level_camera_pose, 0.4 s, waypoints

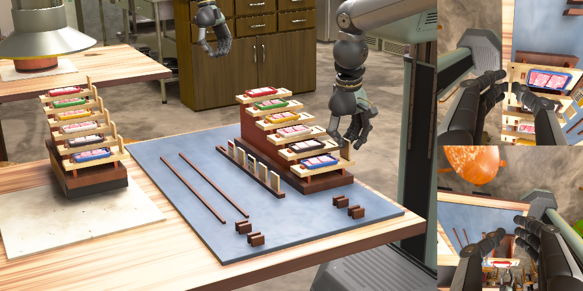R -27 383 1863, 15 97 -21, 80 0 59, 15, tips 0 -17 145, 23 15 146, 0 15 146, -23 15 147. L 283 507 1336, 2 98 20, -92 9 -38, 0, tips 0 10 146, 23 -16 147, 0 -7 147, -23 -16 147. Base. Camera 616, -2 35 94, 100 5 0
R493596716515597479580500559015t500500500i500500500m500500500r500500500 L571627584502598520408509462000t500500500i500500500m500500500r500500500 B500500500

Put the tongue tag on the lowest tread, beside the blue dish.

L571629584503598520408510462000t500493497i500501500m500512495r500501500 B501500500
